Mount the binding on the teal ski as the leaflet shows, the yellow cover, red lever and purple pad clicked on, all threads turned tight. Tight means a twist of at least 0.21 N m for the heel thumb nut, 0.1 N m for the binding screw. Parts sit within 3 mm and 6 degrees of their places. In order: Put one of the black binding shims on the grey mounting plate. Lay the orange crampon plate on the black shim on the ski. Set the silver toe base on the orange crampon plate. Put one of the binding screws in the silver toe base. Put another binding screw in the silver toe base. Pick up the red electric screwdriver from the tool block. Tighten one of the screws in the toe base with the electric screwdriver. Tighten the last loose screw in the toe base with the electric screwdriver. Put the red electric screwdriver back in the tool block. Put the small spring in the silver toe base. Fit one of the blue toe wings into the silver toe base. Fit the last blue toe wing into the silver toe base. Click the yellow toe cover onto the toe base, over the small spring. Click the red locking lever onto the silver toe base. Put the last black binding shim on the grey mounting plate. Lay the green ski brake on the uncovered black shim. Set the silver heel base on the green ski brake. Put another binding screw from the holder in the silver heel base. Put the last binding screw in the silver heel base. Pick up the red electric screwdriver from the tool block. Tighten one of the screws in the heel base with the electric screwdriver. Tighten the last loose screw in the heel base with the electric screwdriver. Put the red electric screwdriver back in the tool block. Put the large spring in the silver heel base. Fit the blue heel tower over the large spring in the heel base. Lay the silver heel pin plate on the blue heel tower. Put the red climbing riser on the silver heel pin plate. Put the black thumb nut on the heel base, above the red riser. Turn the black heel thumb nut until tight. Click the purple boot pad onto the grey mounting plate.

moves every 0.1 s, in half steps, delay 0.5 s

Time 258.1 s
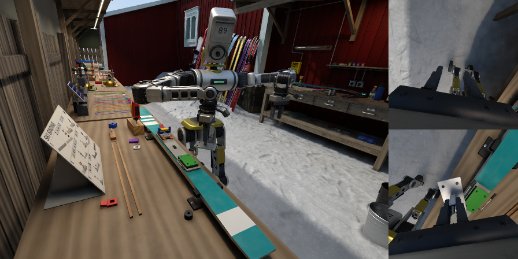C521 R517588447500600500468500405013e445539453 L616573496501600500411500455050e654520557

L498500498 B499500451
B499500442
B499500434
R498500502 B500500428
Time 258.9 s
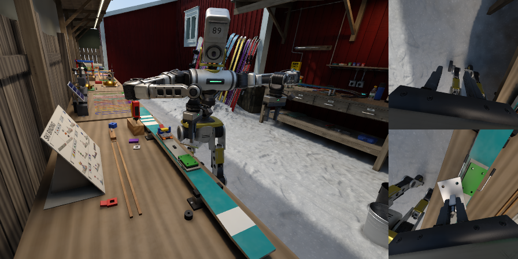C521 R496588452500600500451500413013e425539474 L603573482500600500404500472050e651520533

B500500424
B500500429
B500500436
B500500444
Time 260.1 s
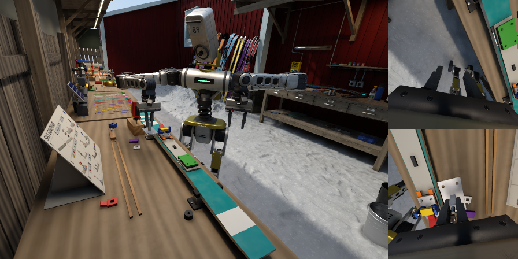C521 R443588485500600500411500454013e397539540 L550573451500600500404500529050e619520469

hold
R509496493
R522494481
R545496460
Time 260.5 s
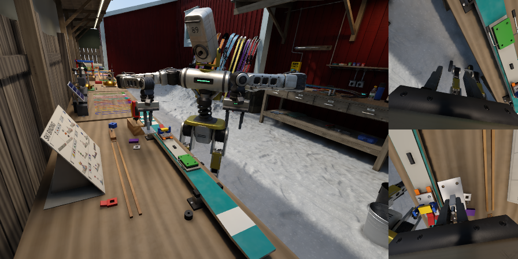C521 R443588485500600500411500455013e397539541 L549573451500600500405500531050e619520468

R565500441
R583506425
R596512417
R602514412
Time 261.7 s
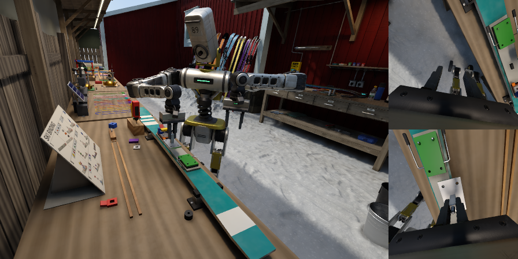C521 R480592452500600501411500455013e424543502 L549573451500600500405500531050e618520468

R503500496
hold
hold
R503500492
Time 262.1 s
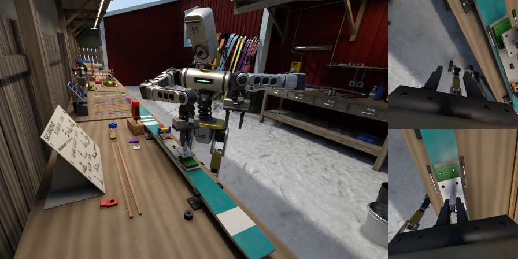C521 R495594439500600500411500455013e444543492 L549573451500600500405500531050e618520468

R508502483
R511508478502500502500
R511514478
R506516487
R503516496
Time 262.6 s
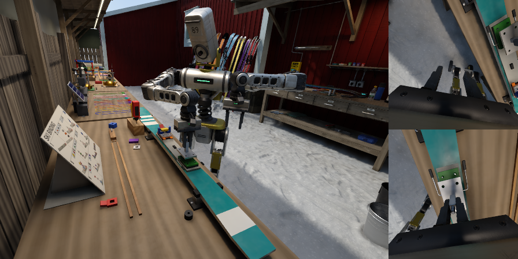C521 R496594438500600500411500455013e446543491 L549573451500600500405500531050e619520468

R500514500
R500512500
hold
hold
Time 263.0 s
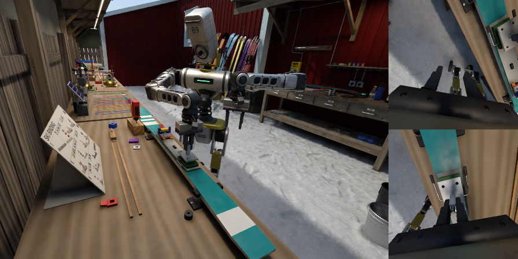C521 R498596434499600501411500455013e452542489 L549573451500600500405500530050e619520468

R500500500
hold
R500500500500500500510
R500500500500500500508
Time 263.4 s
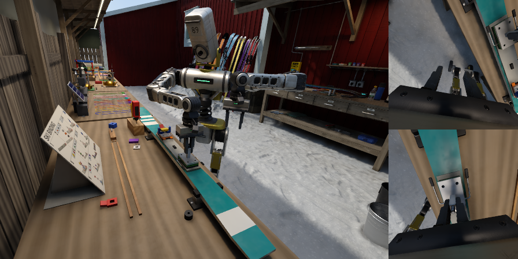C521 R498599433499600501411500455013e453544489 L549573451500600500405500531050e619520468

hold
hold
hold
R500496500
R500488500
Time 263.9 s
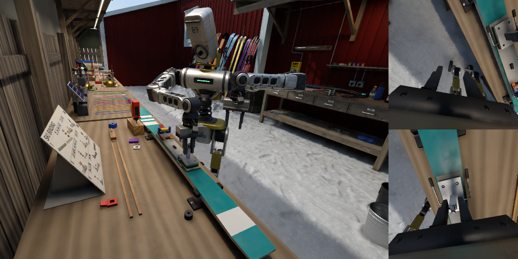C521 R498600433499600501411500455021e453544489 L549573451500600500405500531050e619520468

R500474500
R500462500
R500450500
R493442505500502500500
R462454531500510500500
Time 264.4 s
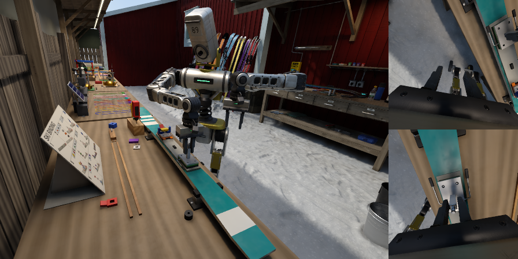C521 R498598433499600501411500455021e453543489 L549573451500600500405500531050e619520468

R427472562500518500500
R403492579500522500500
R396508586500526500500
R396518588502528500500
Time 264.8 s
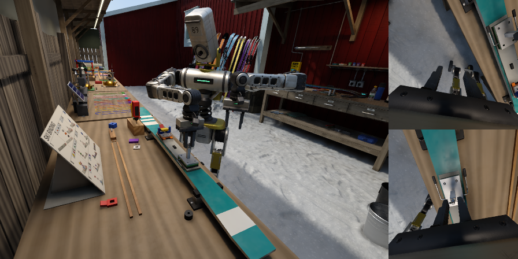C521 R498590433499600501411500455021e453540489 L549573451500600500405500531050e619520468

R396520588502528500500
R396520588502530500500
R396522586502532500500
R396524586502532500500
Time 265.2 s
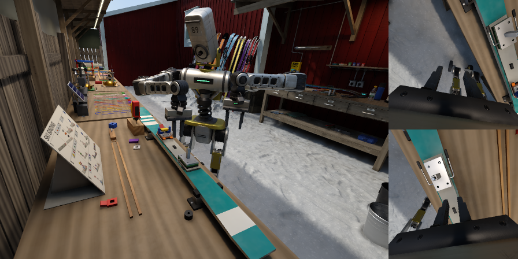C521 R482585446499600500405499467021e435539495 L548573451500600500405500531050e619520468

R396524586502532500500
R396522586500532500500
R398524586500532500500
R398524586500532500500
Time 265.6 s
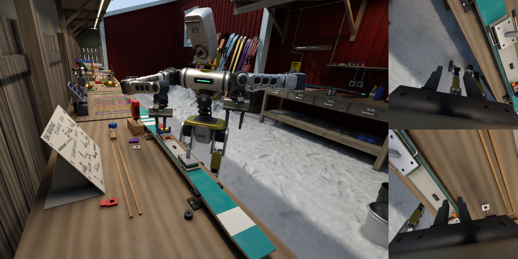C521 R460589465499600500401499488021e412542513 L549573451500600500405500531050e619520468

R398522586502532500500
R396522586502532500500
R396524584500532500500
R398524584500532500500
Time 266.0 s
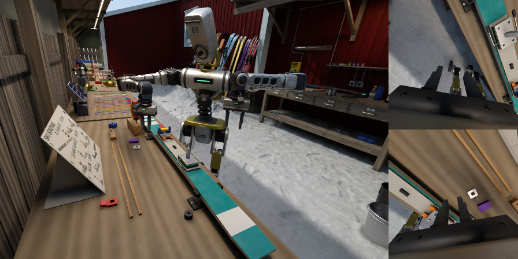C521 R435594486500600500401500515021e396542546 L549573451500600500405500531050e619520468

R398524586500530500500
R398524586500528502500
R398522584500528502500e525468565
R400520581500526500500
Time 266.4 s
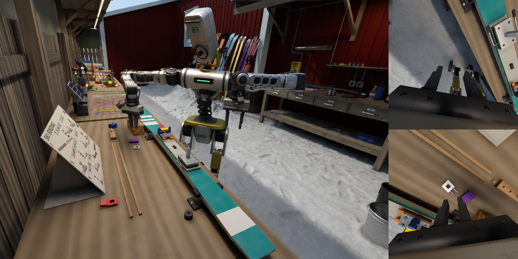C521 R416599502500600500406500535021e394537567 L549573451500600500405500531050e619520468

R405520579500524500500
R418516569502520502500
R436512553500516502500
R456506536500510500500
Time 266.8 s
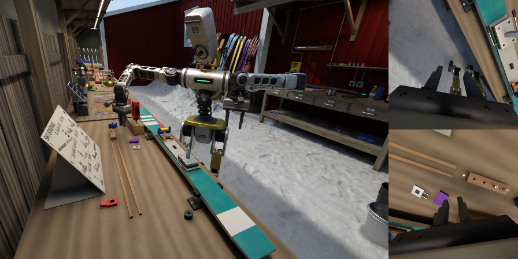C521 R395604520500600500417500555021e398527587 L549573451500600500405500531050e619520468

R473502522500506500500
R489500509
R496500502
hold
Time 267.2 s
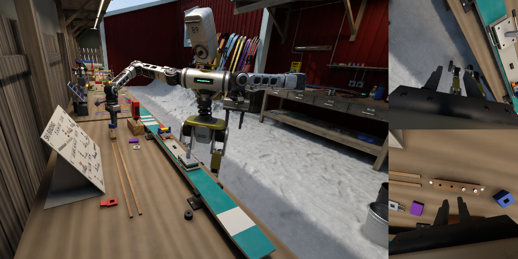C521 R374608537500600500428500569021e403522596 L549573451500600500405500531050e619520468

hold
hold
hold
R502500498
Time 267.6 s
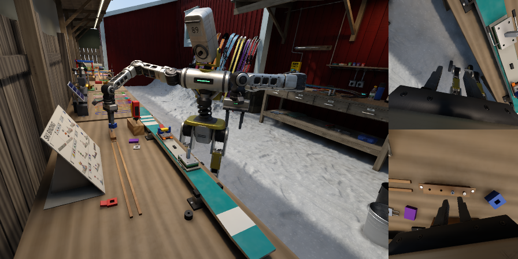C521 R371608540500600500430500571021e403522597 L549573451500600500405500531050e619520468

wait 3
R500512498
R498526496
R498544496
R498554496
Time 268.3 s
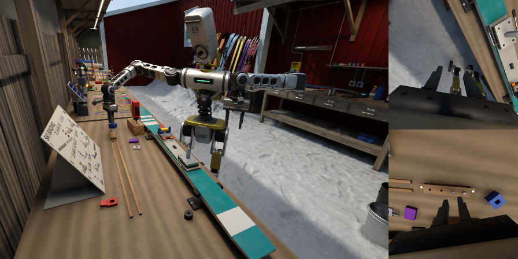C521 R371608540500600500430500571021e403522597 L549573451500600500405500531050e619520468

R500548498
R500532500
R500516502
hold
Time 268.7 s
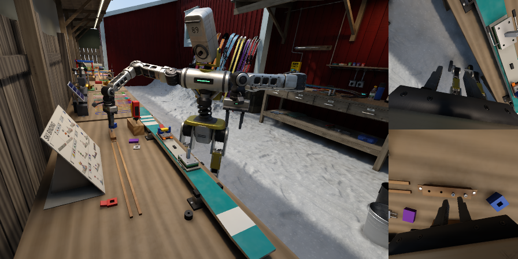C521 R371612539500600500430500571021e402523596 L549573451500600500405500531050e619520468

hold
R500500500500500500479
hold
hold
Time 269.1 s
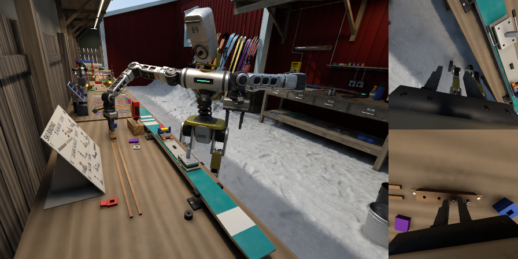C521 R370621539500600500430500571021e400525591 L549573451500600500405500531050e619520468

hold
hold
hold
R500494500
R500488498
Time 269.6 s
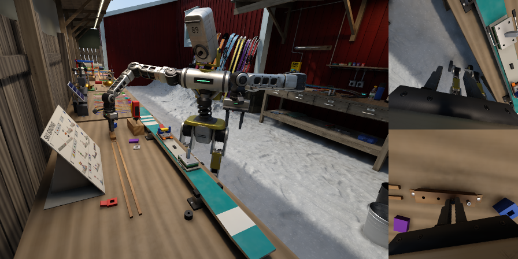C521 R370621539500600500430500571010e400525591 L549573451500600500405500531050e619520468

R500480498
R502470500
R505452495500498500500e511494523
R516438486500492500500
R546434462500484500500
R577440438502478500500
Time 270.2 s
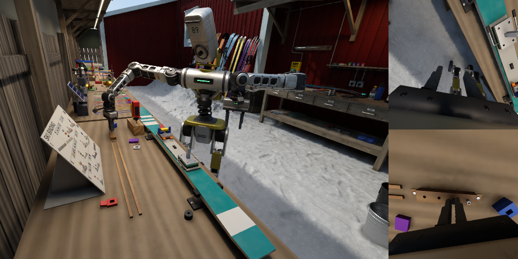C521 R370619539500600500430500571010e400525592 L549573451500600500405500531050e619520468

R593450422502474500500
R598460419500472498500
R600468417500470498500
R602472416500470498500
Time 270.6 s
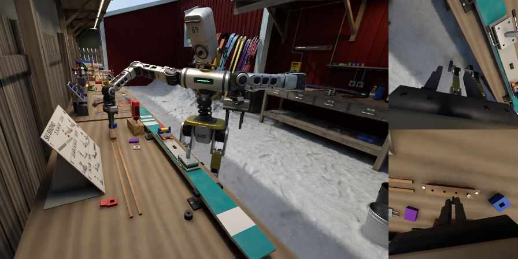C521 R375607535500600500425500567010e402523596 L549573451500600500405500531050e618520468

R604478414500470500500
R604480414500468500500
R604482414500466500500
R602484414500466498500e496534375
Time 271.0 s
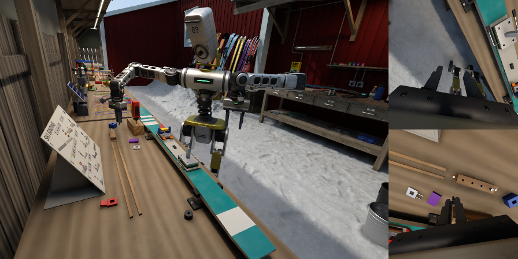C521 R396597518500600500413500550010e398527588 L549573451500600500405500531050e618520468

R602488414500468498500e508530372
R602490414500468500500e521526366
R606492416500466500500
R606492414498466500500
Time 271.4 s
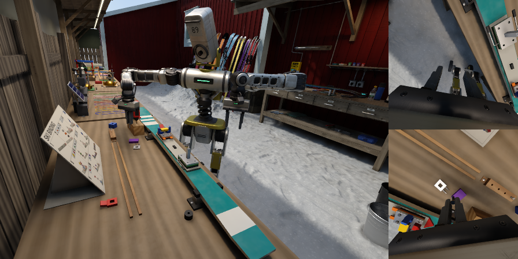C521 R415593502500600500405499531010e394534574 L549573451500600500405500531050e618520468

R606496414498468498500
R604500414500468498500
R604502414498468500500
R606504414498470500500
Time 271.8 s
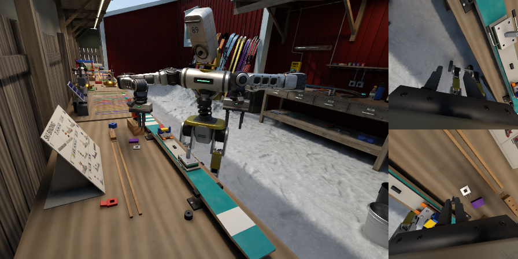C521 R437591483500600501400500507010e395541546 L549573451500600500405500531050e618520468

R604508414498470498500
R600514417498472498500
R589522426498478500500
R575524438498482500500
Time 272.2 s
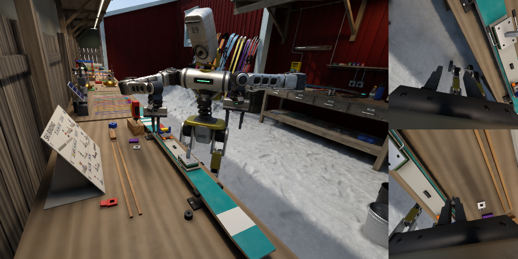C521 R459590465500600501401500483010e408544519 L549573451500600500405500531050e618520468

R549522457498486498500
R527518476
R509512489500498498500
hold
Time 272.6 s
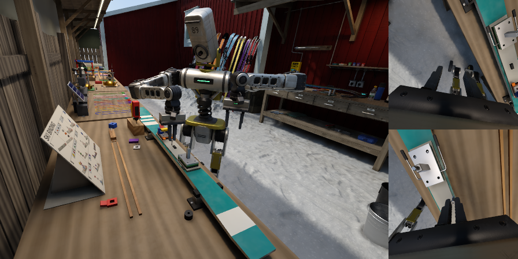C521 R481592447500600501407500463010e428544500 L549573451500600500405500531050e618520468

R500500500500500500500
R500500500
hold
R498498500
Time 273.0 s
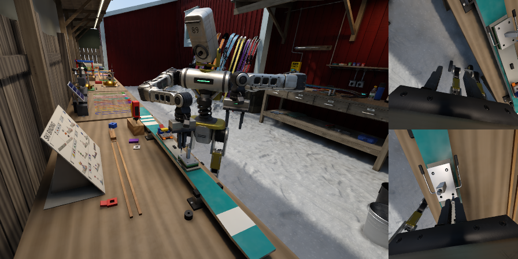C521 R490596439500600500411500455010e442545493 L549573451500600500405500531050e618520468

hold
R498504500
R500512500
R500518500
R500520500
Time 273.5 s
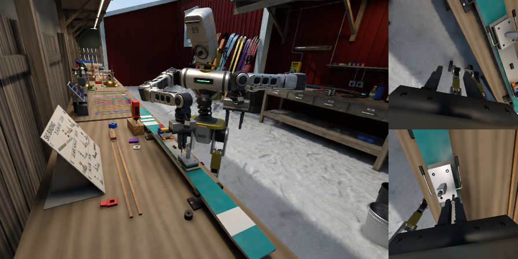C521 R490597439500600500411500455010e442545493 L549573451500600500405500531050e619520468

R500520500
R500518500
R500510500
R500504500
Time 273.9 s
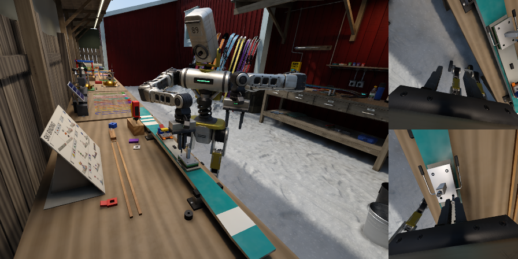C521 R490597439500600500411500455010e442545493 L549573451500600500405500531050e619520468

hold
hold
hold
R502502500
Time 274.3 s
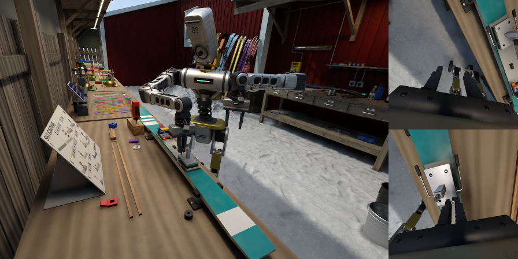C521 R490602439500600500411500455010e442547493 L549573451500600500405500531050e619520468

R502504500
R500508500
R500510500
R500512500
R500510500
R500508500
